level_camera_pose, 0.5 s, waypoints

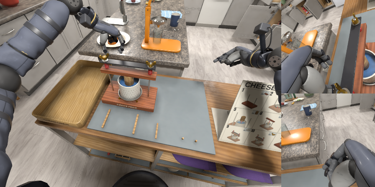R 341 329 459, -58 72 38, 55 0 83, 0, tips 21 44 80, 17 47 124, 6 43 75, -10 40 66, -22 39 60. L -121 305 499, 0 100 0, -89 0 -45, 44, tips 12 -16 124, 24 -75 125, 6 -75 125, -10 -41 66, -21 -40 59. Base. Head 2 51. Camera 597, 0 77 63, 100 0 0
R585582365442572538555500583000t500500500i500500500m500500500r500500500l500500500 L470576375500600500411500455044t500500500i500500500m500500500r500500500l500500500 B500500500 E500500

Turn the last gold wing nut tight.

Ri500501501 L468576367501600500414501449040t504495500i500501500l500500499
